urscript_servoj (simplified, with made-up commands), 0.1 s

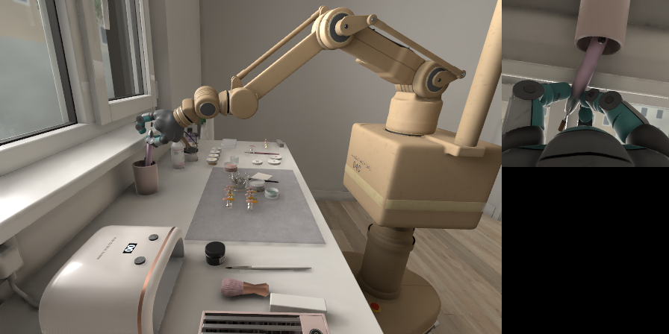R joints -12 70 128 -25 36 -39, 904 134 174, 85 -7 -53, 26 92 30, 22, tips 0 -32 111, 3 2 111, -25 14 109. Torso joints 129. Camera 601 907 369, -2 -94 -34, -100 0 4
servoj([-0.2134, 1.2239, 2.2402, -0.4423, 0.6256, -0.6859])
rq_move(214)
set_thumb([0.000, -0.032, 0.111])
set_index([0.003, 0.002, 0.111])
set_middle([-0.025, 0.014, 0.109])
set_torso([0.129])

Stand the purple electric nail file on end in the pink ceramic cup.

servoj([-0.2166, 1.2799, 2.2651, -0.4444, 0.6290, -0.6829])
rq_move(220)
set_thumb([0.000, -0.028, 0.110])
set_index([0.000, 0.000, 0.107])
